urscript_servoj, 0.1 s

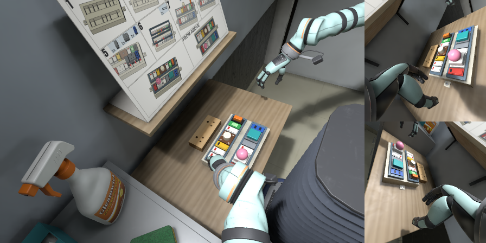R joints 19 64 -35 127 69 -63 27, 373 -205 122, 0 0 -100, 71 71 0, 43, tips 13 11 104, 18 68 105, 4 67 105. L joints 27 72 -50 132 52 -59 56, 364 209 121, 0 0 -100, -84 54 0, 46, tips 12 -10 104, 17 -68 105, 3 -68 105. Torso joints 291. Base. Camera 269 409 671, 43 -44 -79, -82 -56 -14
servoj([0.3239, 1.1147, -0.6080, 2.2147, 1.2087, -1.0933, 0.4710]) # right
rq_move(118) # right
set_thumb([0.013, 0.011, 0.104]) # right
set_index([0.018, 0.068, 0.105]) # right
set_middle([0.004, 0.067, 0.105]) # right
servoj([0.4653, 1.2523, -0.8662, 2.3083, 0.9100, -1.0372, 0.9817]) # left
rq_move(110) # left
set_thumb([0.012, -0.010, 0.104]) # left
set_index([0.017, -0.068, 0.105]) # left
set_middle([0.003, -0.068, 0.105]) # left
set_torso([0.291])
set_base([0.000, 0.000, 0.0000])

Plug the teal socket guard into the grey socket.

servoj([0.3248, 1.1143, -0.6086, 2.2140, 1.2090, -1.0945, 0.4713]) # right
rq_move(117) # right
set_index([0.018, 0.067, 0.105]) # right
servoj([0.4765, 1.4150, -0.8973, 2.2262, 1.0593, -0.7461, 0.6360]) # left
set_thumb([0.013, -0.010, 0.104]) # left
